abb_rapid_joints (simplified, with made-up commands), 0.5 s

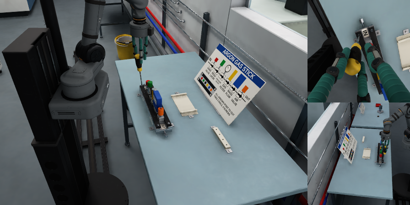R joints -79 38 9 117 -17 63 77, 302 346 219, 0 1 -100, 80 60 0, 37. Torso joints 787. Base. Camera 384 -911 846, -1 81 -59, 100 1 0
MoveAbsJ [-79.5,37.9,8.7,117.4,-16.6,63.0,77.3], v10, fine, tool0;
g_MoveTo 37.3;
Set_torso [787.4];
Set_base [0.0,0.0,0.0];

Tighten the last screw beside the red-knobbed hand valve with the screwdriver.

MoveAbsJ [-86.2,47.0,11.2,114.9,-16.7,62.7,130.8], v80, fine, tool0;
g_MoveTo 28.4;
Set_base [0.0,0.1,0.0];
